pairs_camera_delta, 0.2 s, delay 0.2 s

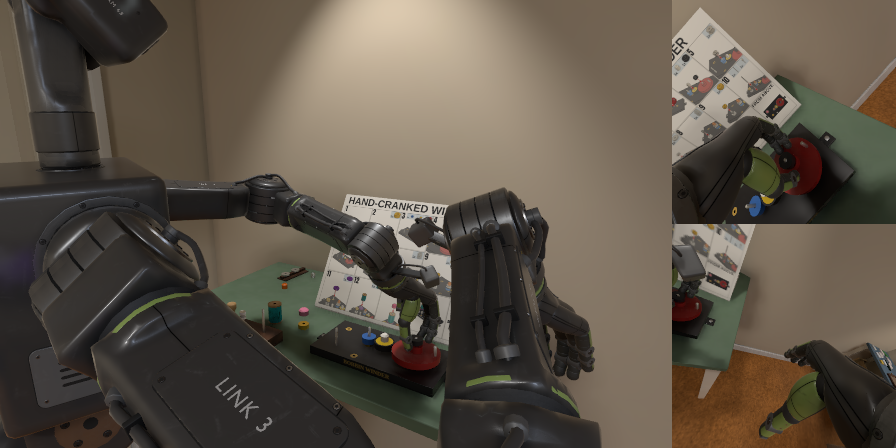R 217 179 499, 0 97 24, 84 -13 52, 96, tips 15 -12 123, 21 106 124, 4 106 125, -13 107 122, -28 104 102. L 150 213 794, 0 97 24, -76 16 -63, 33, tips 17 -22 124, 25 -71 125, 6 -70 125, -10 -40 59, -22 -40 53. Base. Camera 1264, -1 -97 -24

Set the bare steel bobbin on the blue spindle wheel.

R: position x=+0 y=+0 z=+0 thumb thumb_x=+0 thumb_y=+0 thumb_z=+0 index index_x=+0 index_y=+0 index_z=+0 ring ring_x=+0 ring_y=+0 ring_z=+0 little little_x=+0 little_y=+0 little_z=+0 | L: position x=+0 y=+0 z=-1 grip=-1 thumb thumb_x=-2 thumb_y=-1 thumb_z=+0 index index_x=-1 index_y=+0 index_z=+0 middle middle_x=+0 middle_y=-1 middle_z=+0 ring ring_x=+0 ring_y=+0 ring_z=+6 little little_x=+1 little_y=+2 little_z=+6 | base forward=+0 left=+0 turn_left=+0.0
